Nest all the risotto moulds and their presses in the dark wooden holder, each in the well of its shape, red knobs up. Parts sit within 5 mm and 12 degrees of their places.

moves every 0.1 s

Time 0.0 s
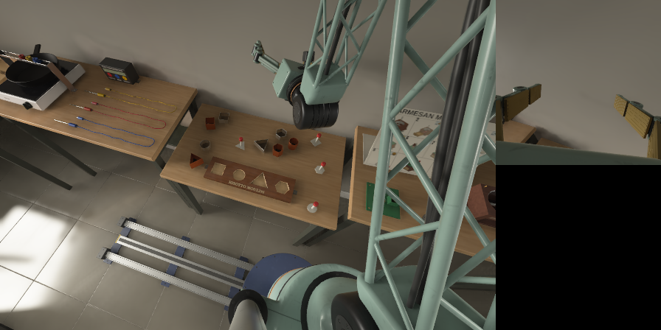C560 R531608423488519598594533505176e541475338 E518561

hold
B500497502
B500491508
B500481516
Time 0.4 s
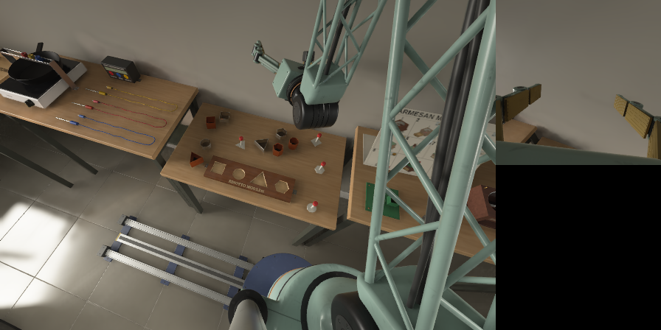C560 R531608423488519598594533505176e541475339 E518561

B500471523
B499462530
B498455536
B497448542
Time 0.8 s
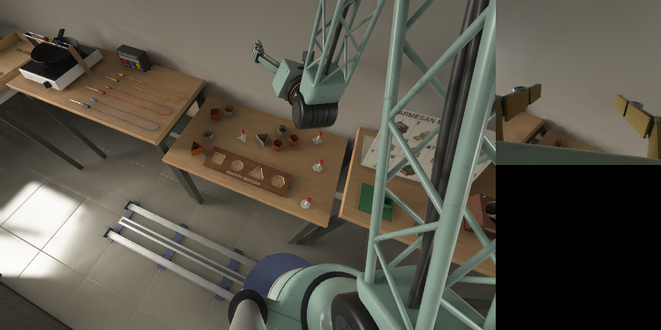C560 R531608423489519598594533505176e540474340 E518561

B494443546
B491439549
B489436551
B487435552
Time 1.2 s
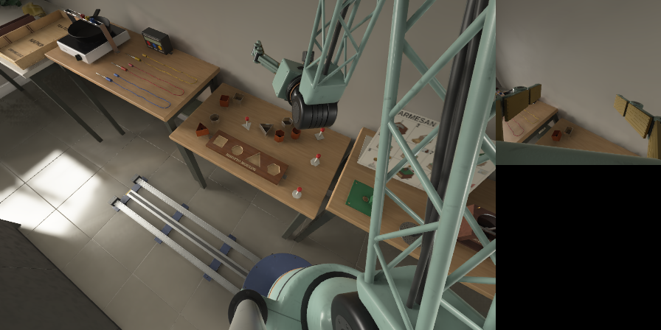C560 R531608423489519598594533505176e540474340 E518561

B484436553
B482440551
B481444548
B480449544
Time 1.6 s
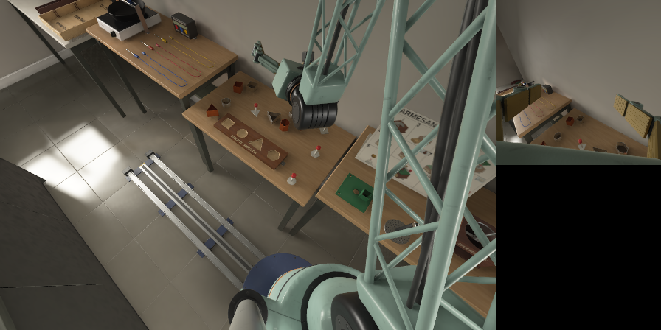C560 R531608423489519598594533505176e540475340 E518561

B481455539
B483462534
B485470527
B488479520
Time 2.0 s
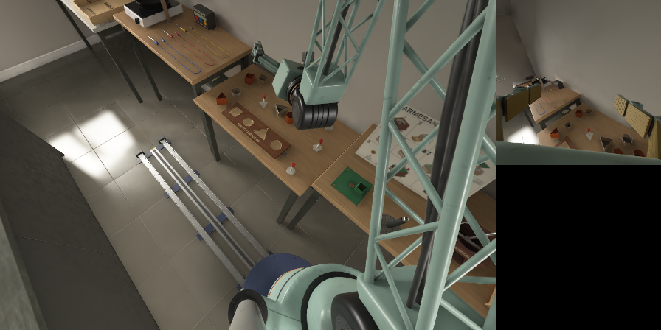C560 R531608423488518598594533505176e541475340 E518561

B493487512
B497495505
hold
hold
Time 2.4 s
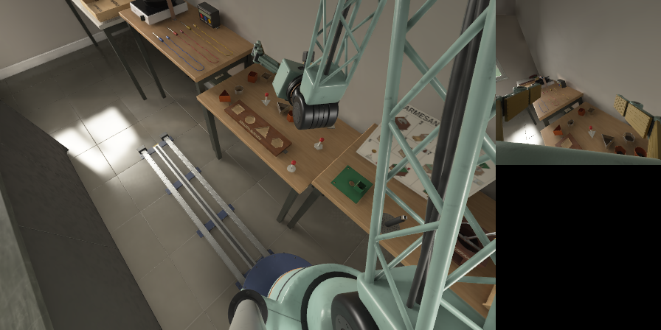C560 R531608423488518598594533505176e541475338 E518561

hold
hold
hold
hold
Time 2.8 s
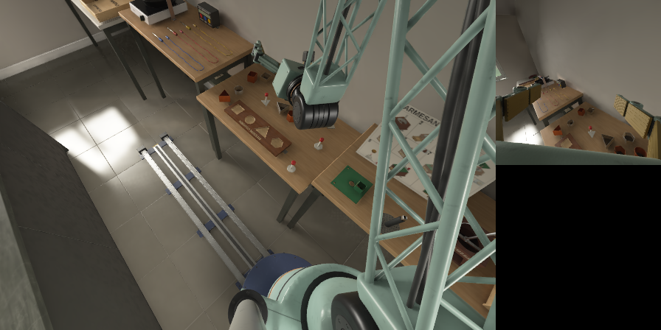C560 R531608423488519598594533505176e541475338 E518561

E498492
E494471
E489447
E487436
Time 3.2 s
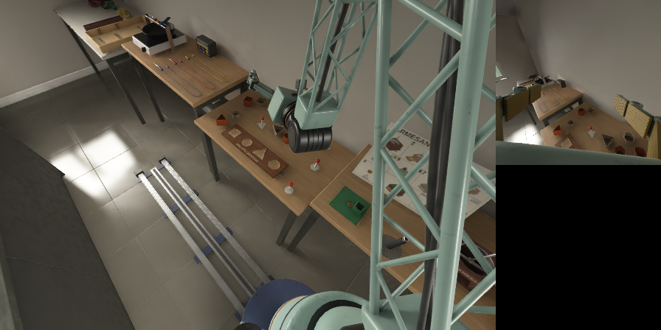C552 R525610422485519597594533508176e538477337 E516553

E489447
hold
hold
hold
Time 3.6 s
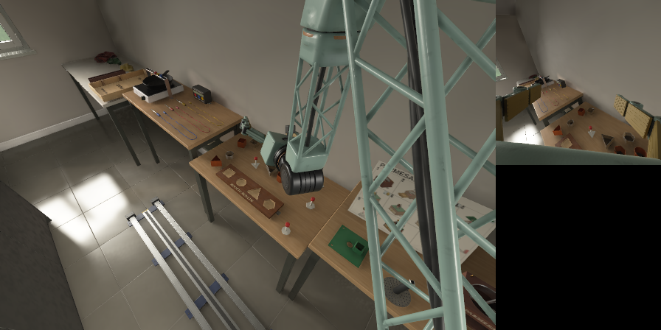C544 R519613421482519597594533511176e535479337 E514545

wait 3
R499500500
R498500501498500501500
R497501503495499502500
R494506506490498504500
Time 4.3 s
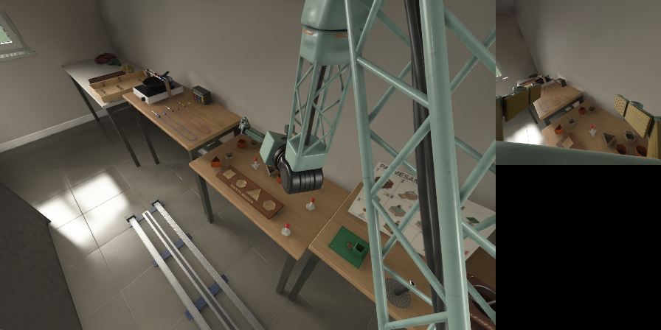C544 R519613421481521596593535510176e535477335 E514545

R491514509486497505500
R489518510483496505500
R489521510481496505500
R489521510480497503500
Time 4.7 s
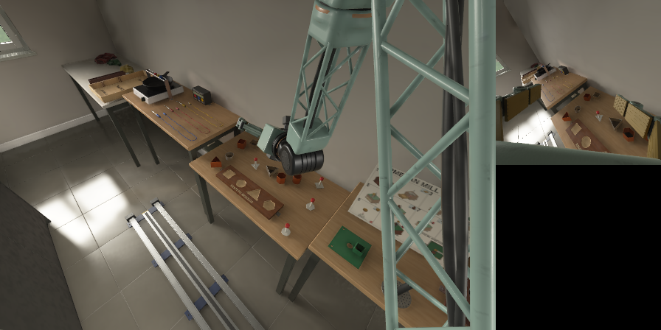C544 R514621426475539589589545506176e539472328 E514545

R489522510480497501500
R489523510480497500500
R489523510479498499500
R489523510480499497500
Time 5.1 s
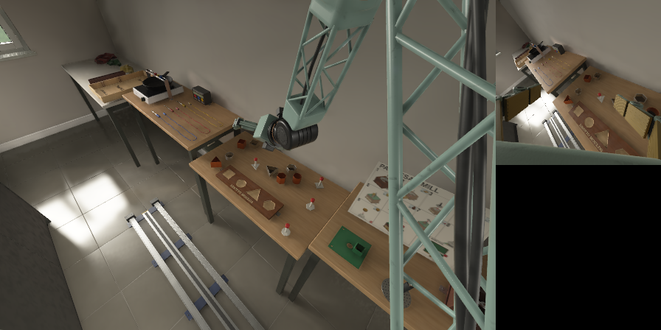C544 R509631431472562574589546496176e539470325 E514545

R489522510481499494500
R489524510482500492500
R491522510484501490500
R494517508489502491500
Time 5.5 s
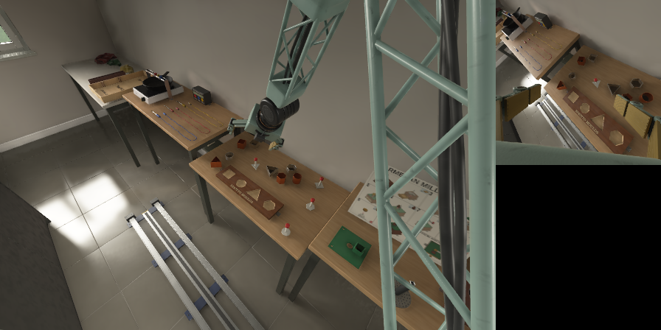C544 R504641435480581555593533485176e534472328 E514545

R497512505493502493500
R494509501495501495500
R494509501495501495500
R496509505495502493500
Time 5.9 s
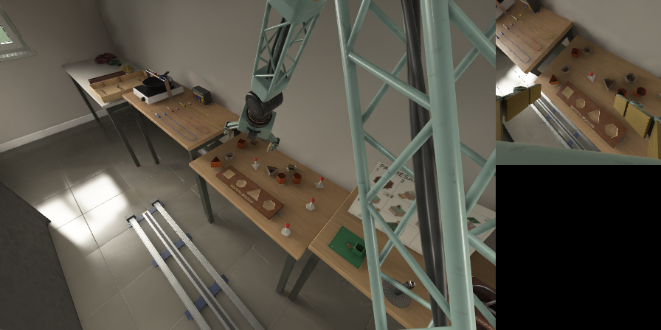C544 R502646437489587547595523480176e529476331 E514545

R496513507496503490500
R495517509496503487500
R495517509497503487500
R495513507498503489500
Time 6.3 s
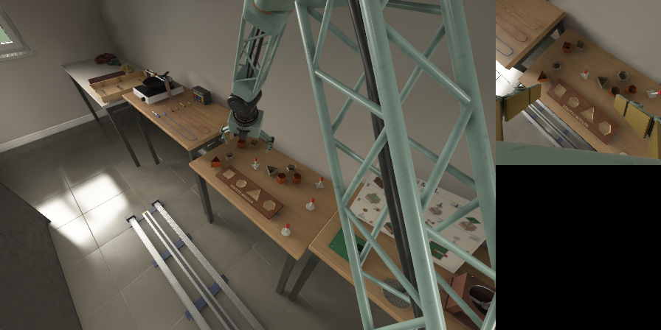C544 R500653439505591541597506476176e520483336 E514545

R498507503500502493500
R499505502
hold
R500501500
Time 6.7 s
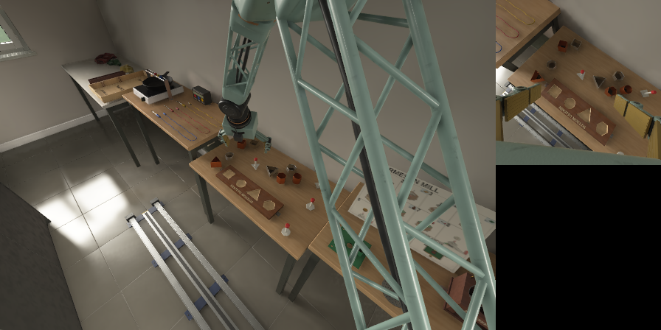C544 R499655441511591541597500474176e515486338 E514545

hold
hold
hold
hold
R497498505500500500460
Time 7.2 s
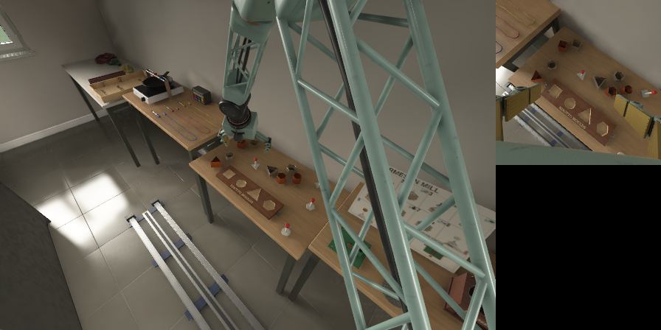C544 R499655441511591541597500474176e515486338 E514545

R494498511500500500460
R488507521500500500460
R483517531501500500460
R481526537501500499460
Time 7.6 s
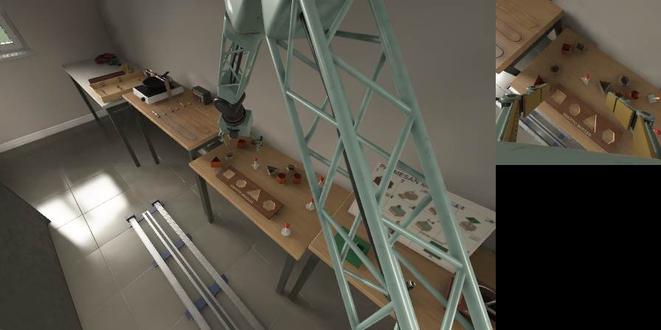C544 R494660451511591540596500474137e512492343 E514545

R480529539502500499460
R479530539502500500460
R479532539503499501460
R481532538503499501469
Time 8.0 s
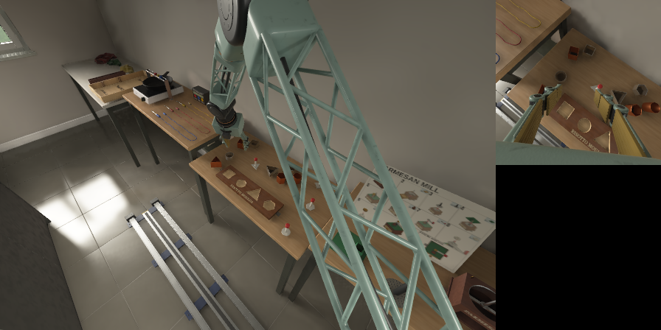C544 R485674468512591540596499474079e505510356 E514545

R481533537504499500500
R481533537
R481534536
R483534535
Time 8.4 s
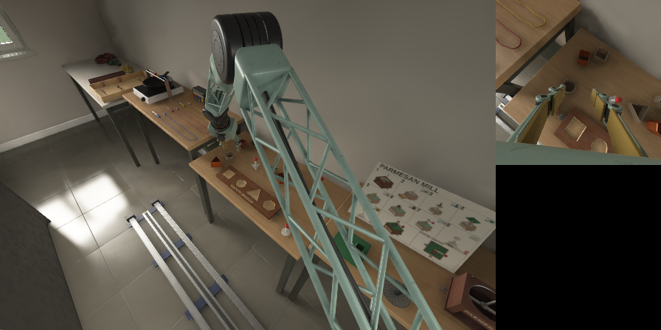C544 R476689483513591541597498474070e499531366 E514545

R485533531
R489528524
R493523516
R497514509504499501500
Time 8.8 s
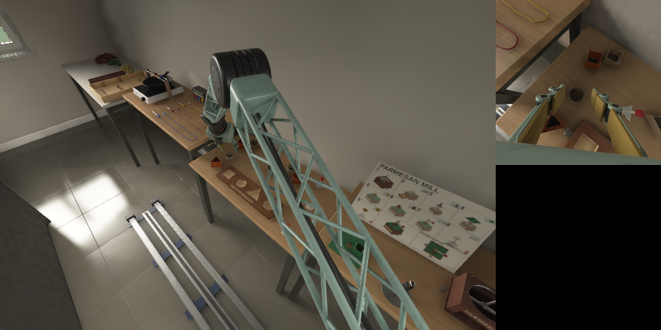C544 R472700492512590542597499474070e496548372 E514545

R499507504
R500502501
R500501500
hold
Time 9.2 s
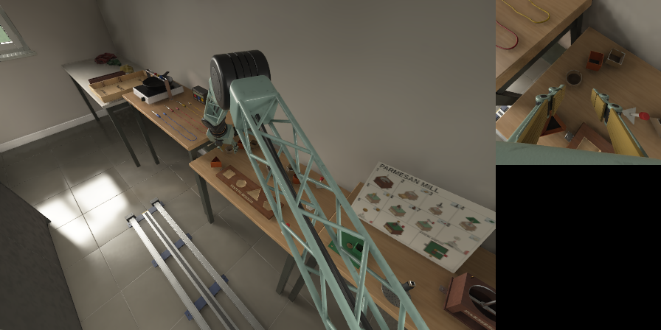C544 R471701492512589544597500475070e496549373 E514545

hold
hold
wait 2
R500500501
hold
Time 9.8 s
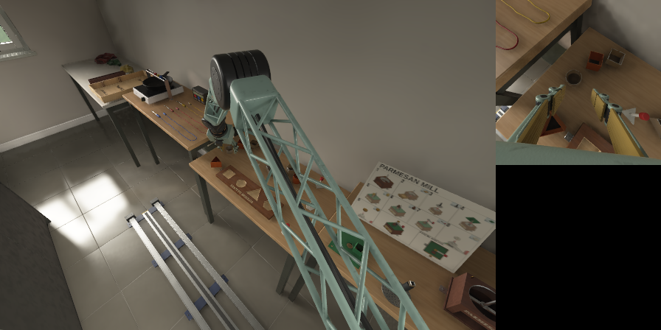C544 R472701493511589544597500475070e496549373 E514545

hold
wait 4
R500498505
R499496512
R499498523
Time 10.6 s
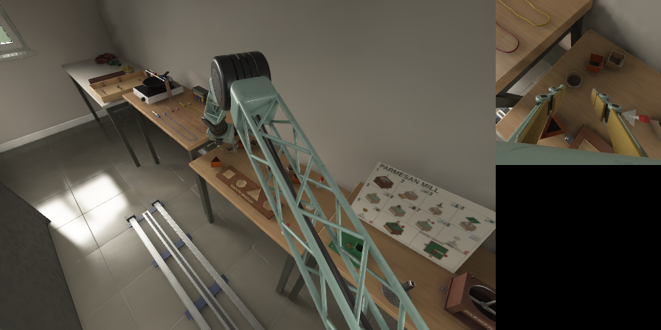C544 R471701495512589544597500475070e496550373 E514545

R498502531
R498506529
R498507523501500500500
R499505513
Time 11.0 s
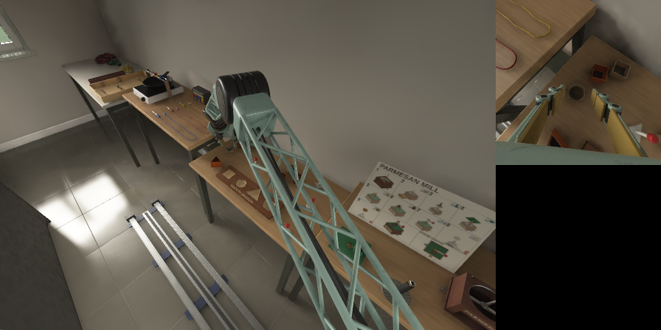C544 R471702507512590542597499474070e497564378 E514545

R500504506
hold
hold
hold
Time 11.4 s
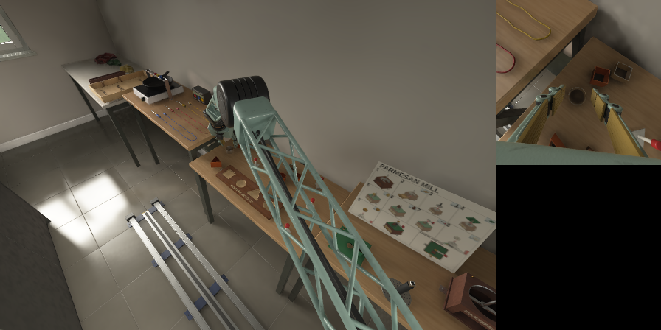C544 R471703508512589543597500474070e497565378 E514545

R499506500
R499512500
R500517500
R500516501
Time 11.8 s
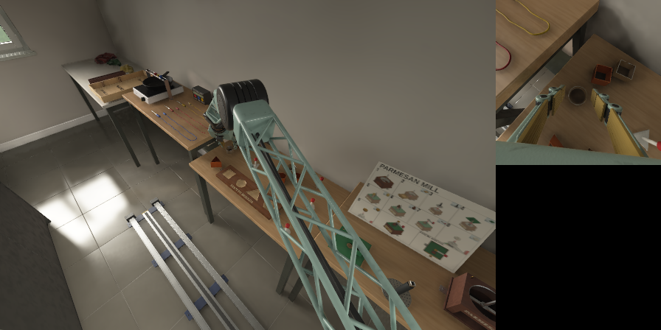C544 R471708508512589543597500474070e497569379 E514545

R500512501
R500507500
hold
hold
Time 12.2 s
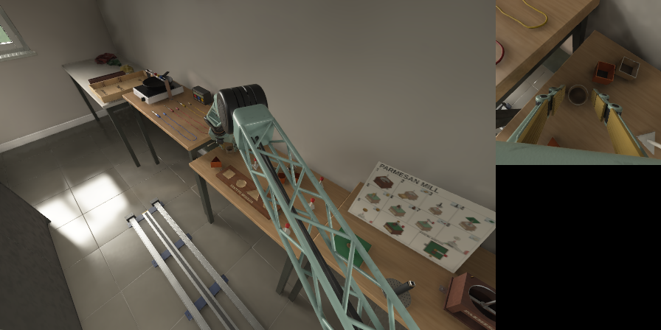C544 R471711508512589544597500474070e497571379 E514545

hold
R500499500500500500473
hold
R500500500
hold
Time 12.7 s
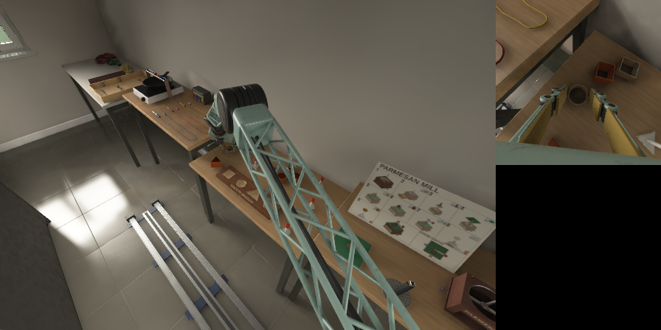C544 R471711508512589544597500474052e497571379 E514545

hold
hold
hold
hold
R500494499
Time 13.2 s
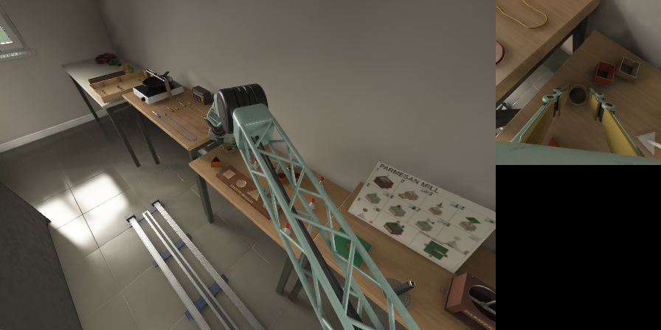C544 R471711508512589544597500474051e497571379 E514545

R501487496
R505482484
R509484470
R511486459
